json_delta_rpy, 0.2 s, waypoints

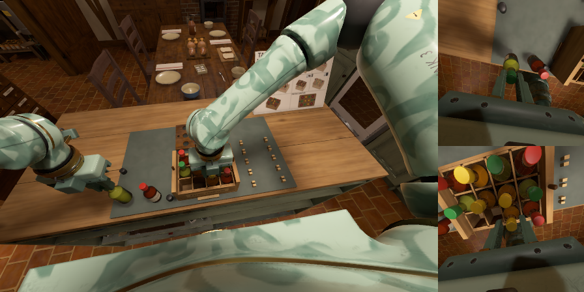R 311 -20 141, -1 1 -100, 0 -100 -1, 34. L 301 280 177, 0 0 -100, 0 -100 0, 20. Base. Camera 110 -11 573, 57 -9 -82, -16 -99 0

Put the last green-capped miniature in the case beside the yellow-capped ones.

{"right": {"position": {"x": 1.4, "y": -1.1, "z": 14.3}}, "left": {"position": {"x": 2.1, "y": -13.3, "z": 53.8}, "rotation": {"roll": 0.1, "pitch": 0.0, "yaw": -0.1}, "grip": 0.00}, "base": {"forward": 0.0, "left": -0.2, "turn_left": 0.0}}
